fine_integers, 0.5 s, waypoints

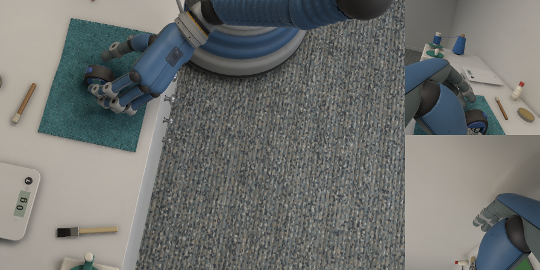R 579 -96 220, 68 73 10, 70 -59 -40, 154, tips 26 -17 196, 37 167 199, 7 168 200, -22 168 194. L 736 326 65, 63 -49 -60, -69 -71 -14, 76, tips 27 -24 198, 37 -126 199, 7 -125 199, -22 -127 194. Camera 990 933 1509, -24 -23 -94, -83 56 7
57950,-9647,22022,-16354,-3397,-15105,15360,2631,-1731,19637,3711,16702,19851,696,16783,19960,-2207,16840,19372,73593,32584,6549,24029,-10767,12740,7583,2670,-2393,19825,3718,-12605,19939,714,-12527,19941,-2201,-12721,19374

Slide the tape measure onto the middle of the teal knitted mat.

57901,-9619,22040,-16346,-3395,-15114,15360,2630,-1731,19637,3712,16702,19851,695,16783,19960,-2208,16840,19372,68535,37510,14322,23998,-10775,12738,8215,2680,-2069,19815,3714,-12840,19932,718,-12920,19934,-2197,-12961,19367
